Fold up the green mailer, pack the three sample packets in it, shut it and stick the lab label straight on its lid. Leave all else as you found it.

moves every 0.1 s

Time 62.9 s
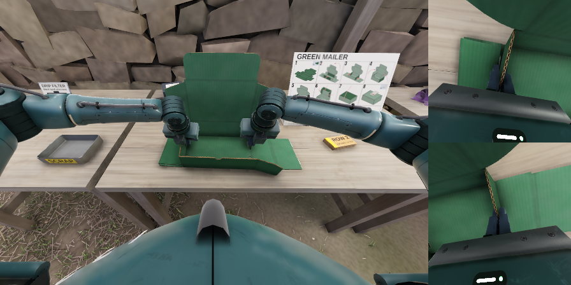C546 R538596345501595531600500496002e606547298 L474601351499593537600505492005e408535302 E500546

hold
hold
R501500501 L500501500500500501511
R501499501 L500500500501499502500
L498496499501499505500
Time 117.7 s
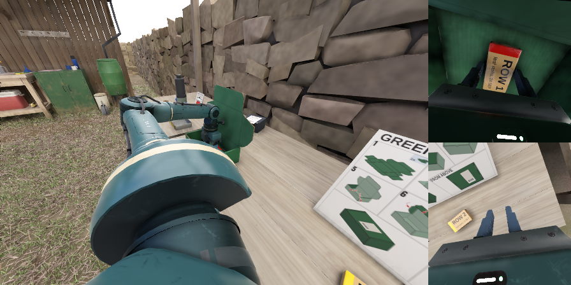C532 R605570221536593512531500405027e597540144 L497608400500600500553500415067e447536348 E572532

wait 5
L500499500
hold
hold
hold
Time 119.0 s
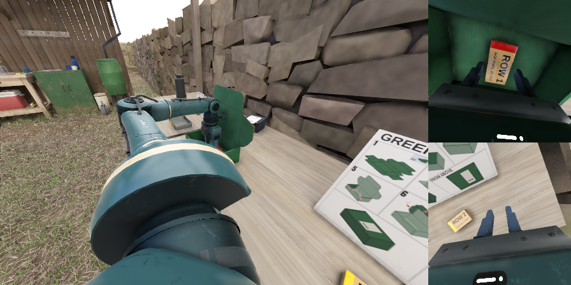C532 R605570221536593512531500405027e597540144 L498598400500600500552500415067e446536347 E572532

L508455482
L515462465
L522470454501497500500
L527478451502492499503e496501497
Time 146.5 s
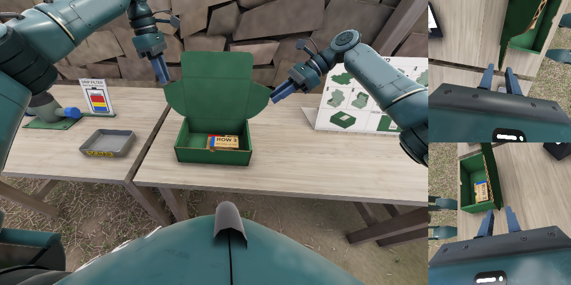C545 R553561366429571501506505600026e604542295 L460548373517598494493495400026e423516310 E504545

R490509499502500500500 L501512497502500500500
R482516498503501500492 L502522495503500500492
R481517499 L503524496502500500500
R485515500501500500474 L504521498501500500475
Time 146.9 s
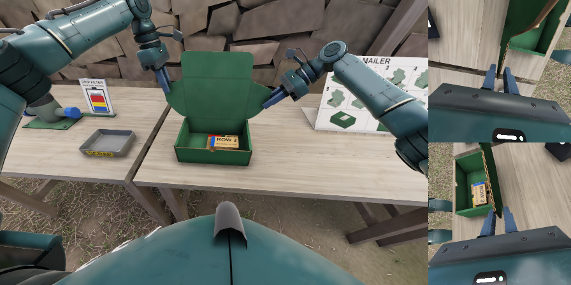C545 R547567366429571504507501600014e605546294 L461556371517599497493499400013e417520309 E504545

R491509501 L503512499
L500504500
hold
hold
hold
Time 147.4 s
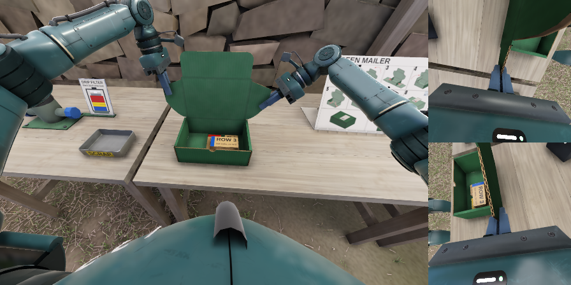C545 R545568366429571504507501600002e604548294 L461558371517599498493499400002e416521309 E504545

R500500499500502500500e505497497 L500500499500498500500
R500500496500512499500 L500500495500488500500
R498500491500523499500 L500500490500477500500e485496493
R496500487499532499500 L502500486499468500500e482495490
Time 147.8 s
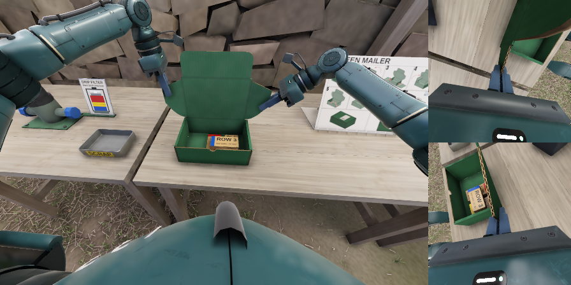C545 R545568364433571520530501595002e611548289 L461558368517599502517499401002e413521307 E504545

R494500485499537499500 L505500484499463500500e484493490
R492500486499537499500 L507499485499462501500e490493493
R490500488499535499500 L508499487499463501500
R488501489499535499500e497505503 L510500488500464500500
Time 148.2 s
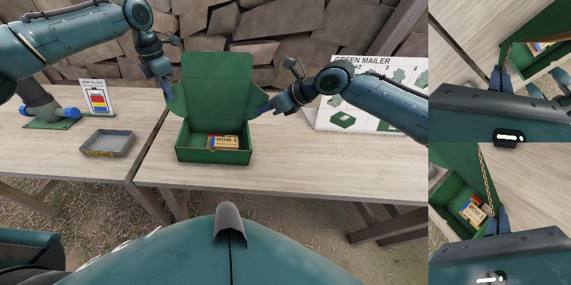C545 R541568358453571552575501566002e620545280 L465558362513599510566499425002e407518304 E504545

R486501490501536499500e483519515 L512500487502463500500
R485502491503538499500 L514501487503462500500
R484503493504538500500 L515502488505461499500
R484504494507537501500 L516504488507462497500
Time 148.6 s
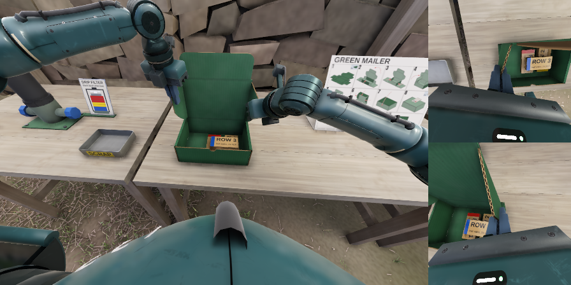C545 R535569354490567573599499515002e611551288 L471559357505598521596501473002e407516303 E504545

R485505495510534502500 L515505488510466496500e502491498
R488507494513527502500 L511507487513473496500
R493509493517515501500 L506510486517485496500
R497511492519506500500 L501513485520495497500
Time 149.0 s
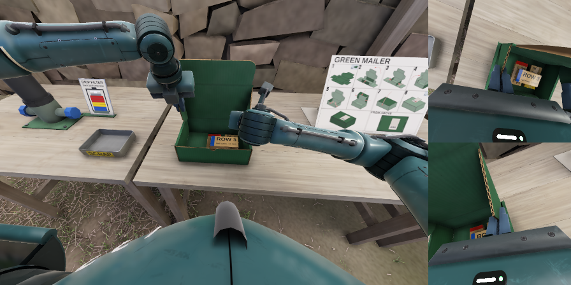C546 R531572352514549586598503483002e597557297 L474563351500590543600497504002e406513301 E504545

R499511492519500498500e503512494 L499514486519500498500
R500511494518499498500e505510494 L499514488518501499500
R501511495518498498500e504511493 L499515489518502499500
R501510496516497497500e505509493 L498513491515503500500
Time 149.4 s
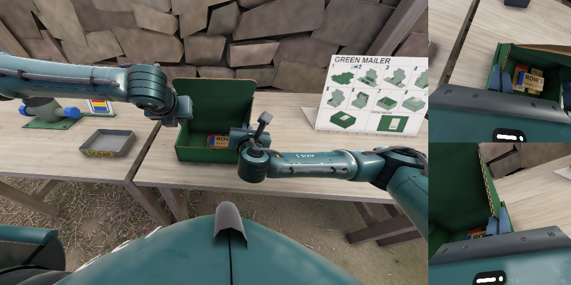C546 R531577349512523596599505486002e599562294 L474569346502575567600496501002e400517298 E504545

R502506497509495496500 L498507495508505501500
R503502499504495496500 L498502499502505502516
R502501500502497497500
hold
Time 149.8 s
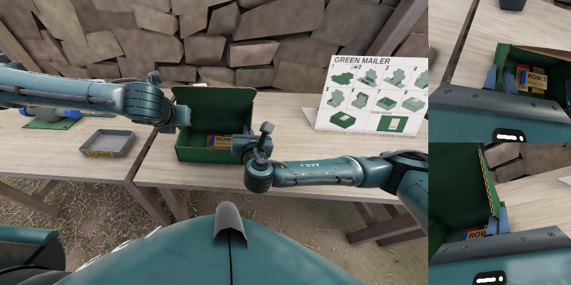C545 R532578348507517598600501492002e602562291 L473570345504571570600498496018e398518297 E504545

R500500500
L500497497
L499490490
L498481482500500500506
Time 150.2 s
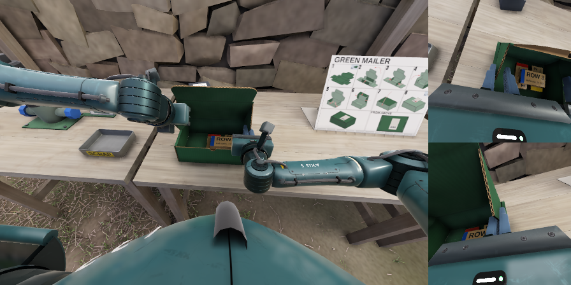C546 R532578348508517598600501492002e602563291 L473567342504572570600498496018e397518296 E504545

L498473474
L499467470499503502500e496479487
L502462470497510506500e496475484
L507460475496518511500
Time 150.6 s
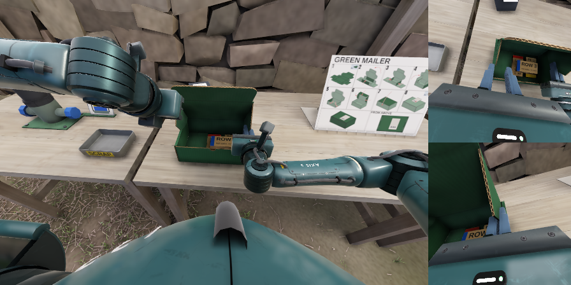C545 R532578348508517598600501492002e602563291 L473552330507574567599504486024e395509291 E504545

L513461483494524514500
L518462492493526516500
L522463500493527516503
L525464505494527516500
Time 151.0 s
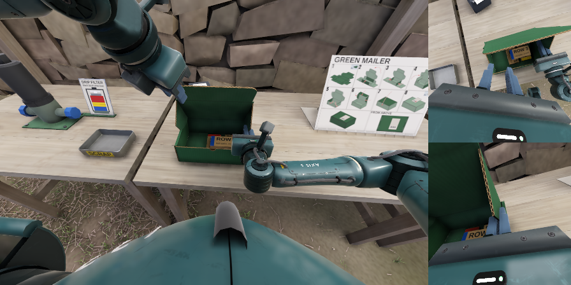C545 R532578348508517598600501492002e602563291 L482536327513582555583522449027e399501290 E504545

L526467510494527515500
L527470513494527515500
L528473516494527516500e538485514
L529476518494527516503e543486513
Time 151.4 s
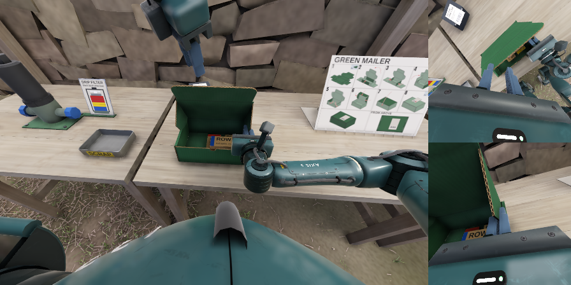C545 R532578348508517598600501492002e602563291 L493523333512590541549530419030e414495296 E504545

L530480521494527516500
L530491523494527516500
L528507522494527515500
L521520517495524513500
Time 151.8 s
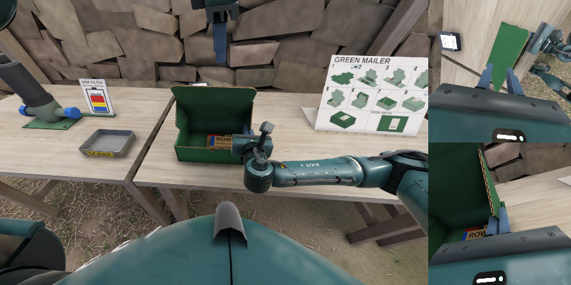C545 R532578348508517598600501492002e602562291 L506521342505596528506527404030e435493302 E504545

L511526510497516509500
L504523504499508505500
L501512501
L500503500
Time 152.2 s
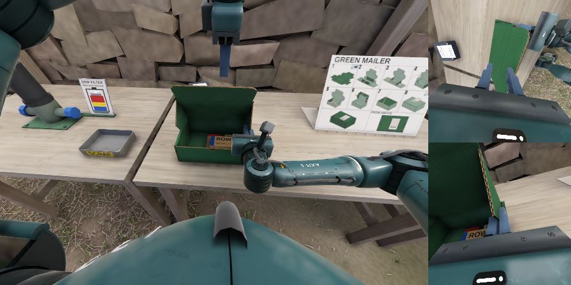C546 R532578348508517598600501492002e602562291 L508529344501597525494525403030e440497306 E504545

hold
hold
L500511500e496501500
L500520499500501500504
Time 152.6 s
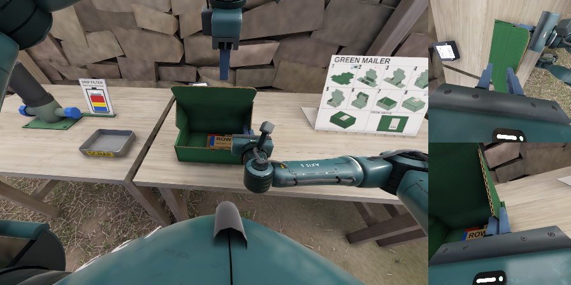C545 R532578348508517598600501492002e602562291 L508532344501597526494526404030e439497306 E504545

L499520495
L499515490500500500511
L499515490
L499519492500500500514
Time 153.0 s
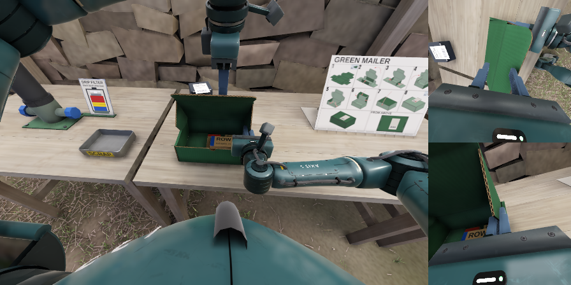C545 R532578348508516598600501492002e602563291 L507539340502596526494526404048e436500307 E504545

L499523497
L500525501500500500513
L500527507500500500500
L500527509500500500494
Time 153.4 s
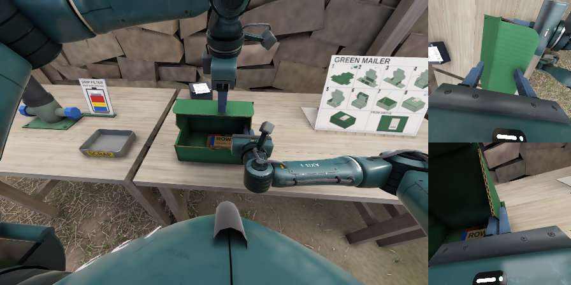C545 R532578349508517598600500492002e602563291 L507549341502597525493525403066e435504309 E504545

L500525511e500509504
L501521511501500500484
L501517512
L501514512501500500489
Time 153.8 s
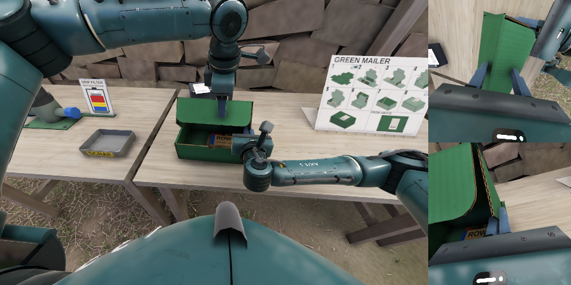C545 R532578349509517598600500491002e602562292 L508556345502597526493526404048e435508310 E504545

L501512511
L500513509500499500489
L500511509
R498499499500499502514 L500510506
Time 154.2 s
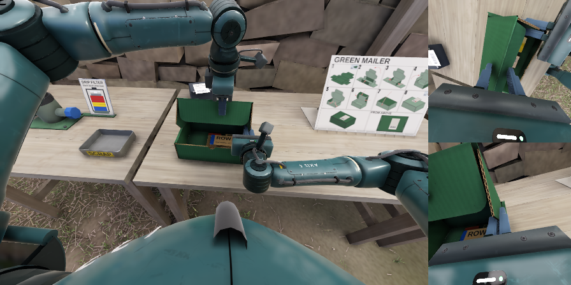C545 R532578349509517598600500491002e602563292 L508559348502596527494527404033e436510311 E504545

hold
L500505503499500500497
hold
hold
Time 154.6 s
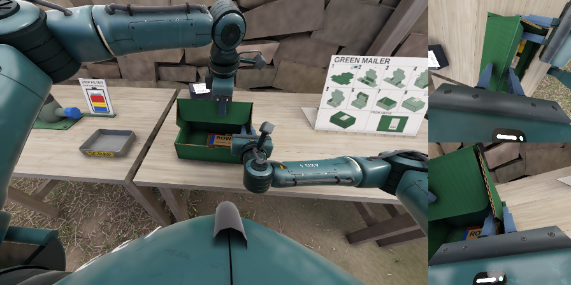C545 R532578348508517598600501492016e602563292 L508560349502597526493526404031e436510312 E504545

R500500499
hold
hold
L500500501500500500500
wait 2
L500501500
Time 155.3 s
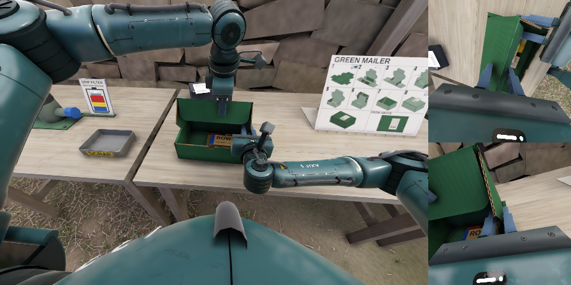C545 R532578348508517598600501492016e602563291 L508560349502597526493526404031e436510311 E504545

L500501500
hold
R500500499 L500502501
R500500498 L500504501
R499499491 L500505502
R498498482499500500503
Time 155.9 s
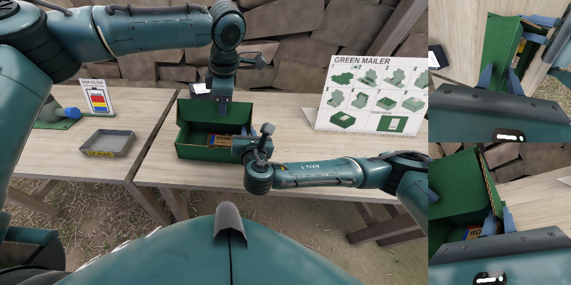C545 R532578346508517598600501492016e602563291 L508560349502597526493526404031e436511312 E504545

R498496474
R498494469500500500500e496504501
R509496475e506499496 L499505499503499500500
R523498488e523493486 L499507496506499500500
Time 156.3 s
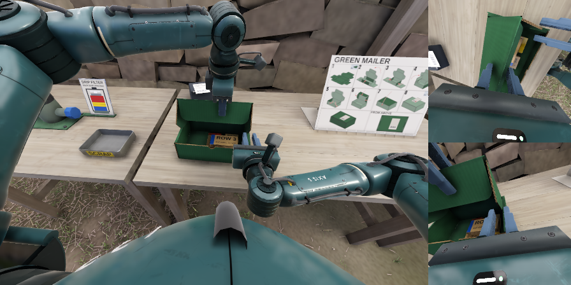C545 R532575335507517598600501492019e602564290 L508560349502596528494528404031e436511312 E504545

R530500497e531491479 L499510493510500500500
R526501499e527491480 L499513491512500499500
R517501499 L499515489513500499500
L499516488514500499503
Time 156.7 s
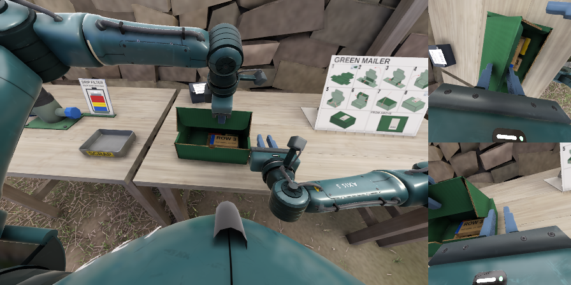C545 R543576333508517598600501492019e613561283 L508565345503590544494544410032e432510311 E504545

L499518488513500499500
L499518488512500499503
L500518489509500499500
L500517491505500499500
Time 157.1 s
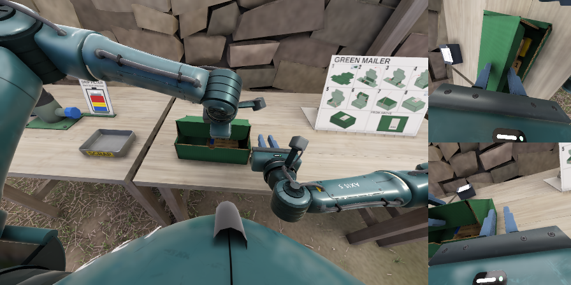C545 R543576333508517598600501492019e613561282 L507572340504580559495560420037e433511311 E504545

L500512493499500500500
L500507495492500501517
L499505494485500501500e497502500
L499504492480500501524e496502500
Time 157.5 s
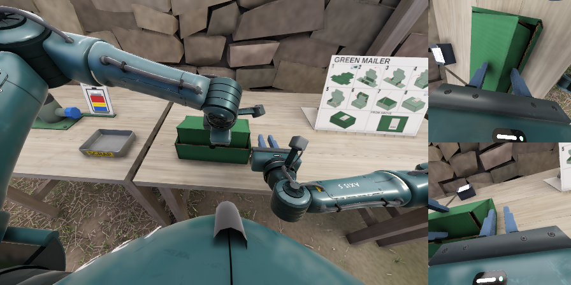C545 R543576333508517598600501492019e613561283 L507576337503586551494551414054e433512312 E504545

L499503490478500502500
L499502488477500502521
L499503488477500501500
L499504489479500501511
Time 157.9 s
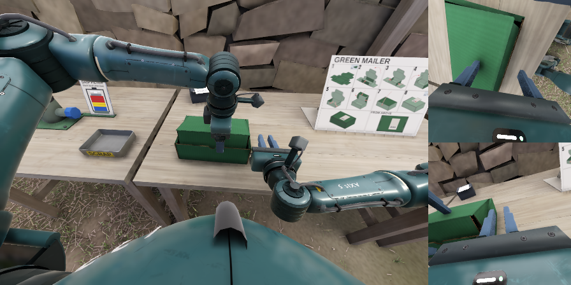C545 R543576333508517598600501492019e613561283 L507576332502598521494521402084e432516313 E504545

L499507490483500502500
L500509491486500502500
L500512494491500501500
L499515497
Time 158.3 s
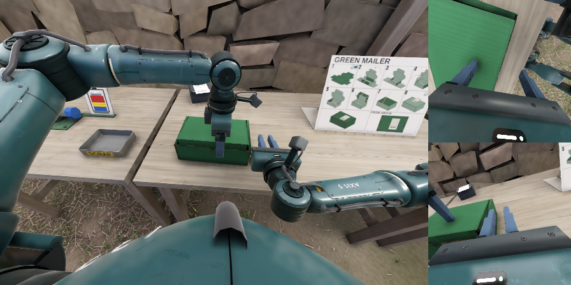C545 R543576333508517598600501492019e613561282 L507580329500600501494501400090e434520314 E504545

L499517498
L500516499
L500511500
hold
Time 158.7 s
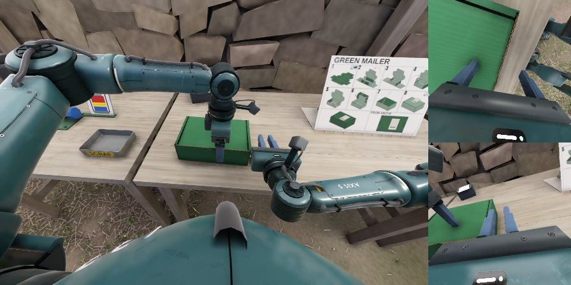C545 R543576333508517598600501492019e613561283 L507584329500600502494502400090e434523315 E504545

hold
hold
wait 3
R501501502
hold
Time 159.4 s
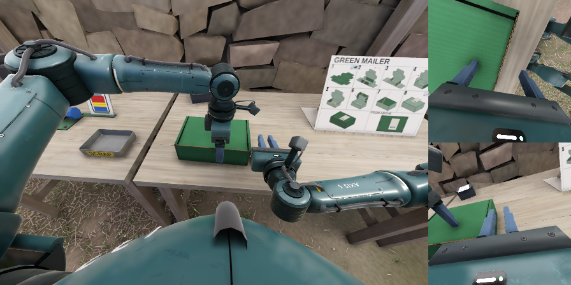C545 R543576334508517598600501492019e614561283 L507584329500600503494503400090e434522315 E504545

hold
R500500501
hold
L500504500
L500496500e501495499
R500498502497500500500 L499485505499501500500
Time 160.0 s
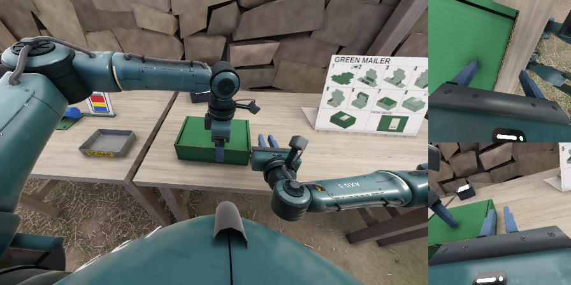C546 R543576334508518598600501492019e614561282 L507583329500600501493501400090e434521314 E504545

R499489506488501501500 L495473521505502498497
R498482509479501502503 L490471537511503496488
R497481509475500502500e498472512 L487478549517504494500
R498484509475500502500e495471512 L485486554521505492478
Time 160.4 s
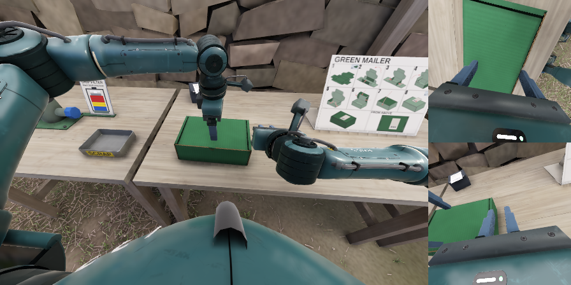C545 R542568337508546589600501491022e613553286 L502572346507598520489521403090e428517312 E504545

R497488508475500502500 L483489557525506491500
R495492507475500502500 L482490556528506491467e469505491
R495494507475501502500 L483492554529507491500e471508491
R495495507475501502504 L484492554529507490469
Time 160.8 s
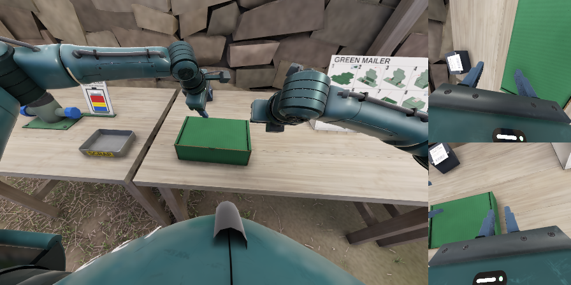C545 R541564341506575566599501489022e609545291 L494568370522580556486559421063e416520309 E504545

R494496507475500502500e485486513 L485495553529507490500
R495495506475500502505e487476511 L486497552529507490477
R495493505475501502500e486469510 L488500552529507491500
R495492505475501503500e484468509 L490503552528506491486
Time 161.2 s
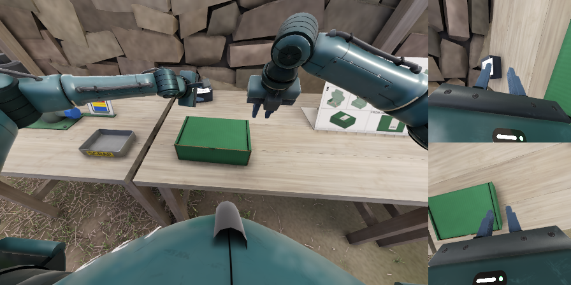C545 R538561343504594534599500489028e602535296 L488567393538547580489588454031e407530306 E504545

R495493506475501503500e481471509 L492508552527506491500
R495493506477501502500e480475508 L494511551526507491500
R496494504483500502500e482481507 L495512547522506493500
R498495502488500501503e487486504 L494512543518504494500
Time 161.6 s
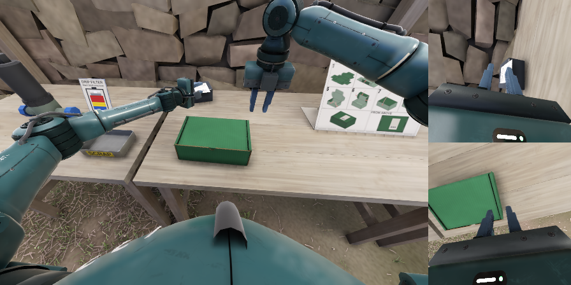C546 R536558345500600504599500488028e594524300 L485570414548512587496599488026e412554307 E504545

R500497501493500501500e493493502 L494510537514503495500
L493511531509502497500
L496508519505501498500
L500504507
